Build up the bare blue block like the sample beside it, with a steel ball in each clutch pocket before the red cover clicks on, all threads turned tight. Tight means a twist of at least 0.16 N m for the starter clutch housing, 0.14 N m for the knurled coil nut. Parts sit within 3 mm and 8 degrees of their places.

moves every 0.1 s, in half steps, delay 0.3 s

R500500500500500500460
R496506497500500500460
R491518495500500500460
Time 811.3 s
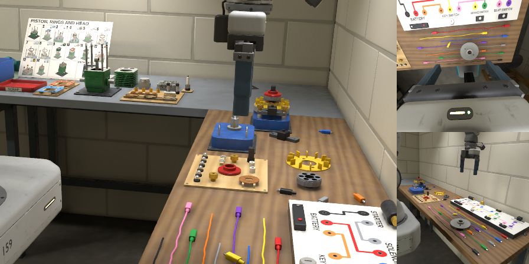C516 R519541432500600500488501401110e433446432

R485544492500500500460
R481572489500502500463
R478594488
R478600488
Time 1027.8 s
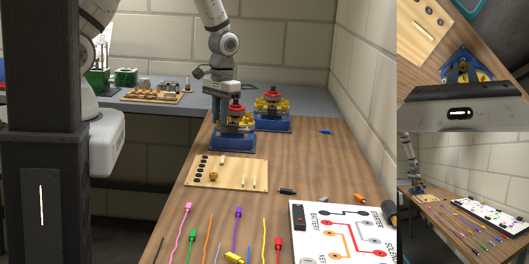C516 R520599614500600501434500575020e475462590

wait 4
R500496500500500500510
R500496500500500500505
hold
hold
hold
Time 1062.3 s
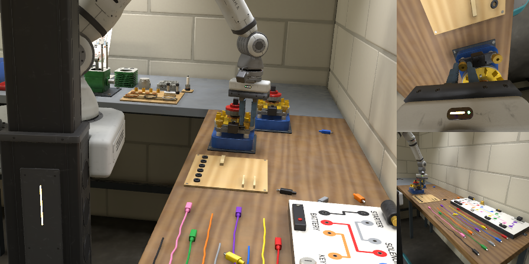C516 R539599612500600500412500548020e485468588

hold
hold
hold
R500500500500500500510
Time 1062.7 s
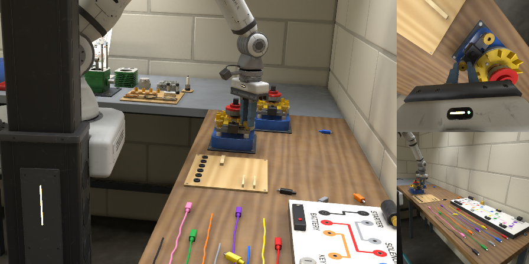C516 R539599612500600500441500581020e485469588

R500500500500500500505
hold
hold
R500498500500474500500
R500498500500430500500
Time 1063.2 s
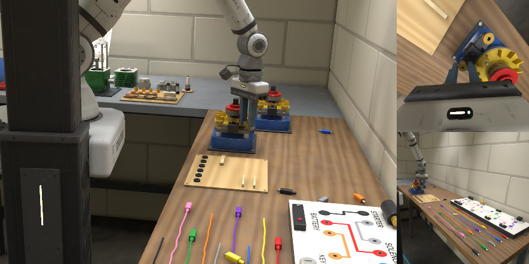C516 R539599612500600500441500581027e485469588

R500500500500396500500
R500500500500382500500
R500500500500380500500
R500500500500380500500
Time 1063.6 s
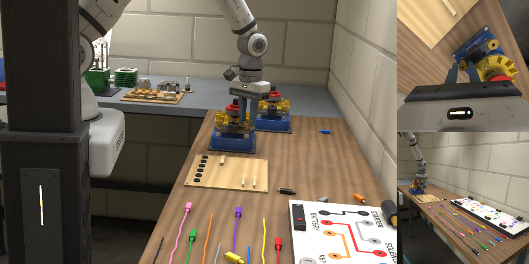C516 R539599612500600500414500551025e485468588

R500500500500380500500
R500500500500380500500
R500498500500378500500
R500498500500378500500
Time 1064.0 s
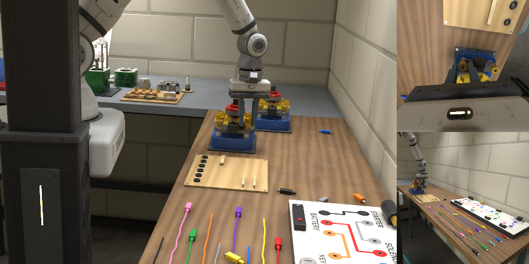C516 R540599612500600500404500472025e485469588

R500500500500380500500
R500500500500380500500
R500500500500380500500
R500500500500380500500
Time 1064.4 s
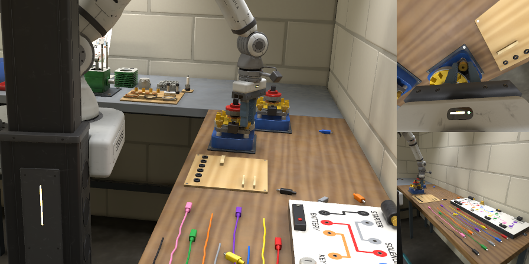C516 R540599612500600501457501410025e485468588

R500500500500380500500
R500500500500378500500
R500500498500378500500
R500500498498380500500
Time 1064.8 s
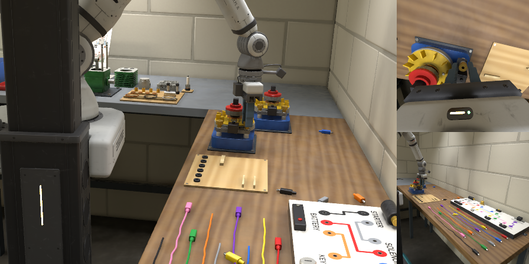C516 R540599612500600501537501407025e485468588

R500500500498380500500
R500500502500380500500
R500500500500380500500
R500498498500380500500
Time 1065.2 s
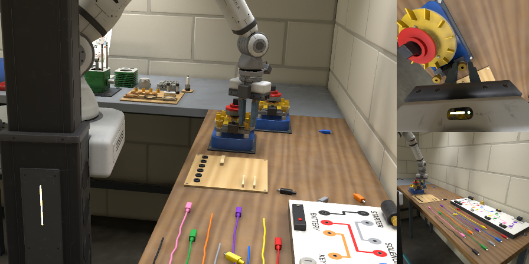C516 R540599612500600500594500465025e485469588

R498498500500378500500
R500500500500380500500
R500500500500380500500
R500500500500380500500
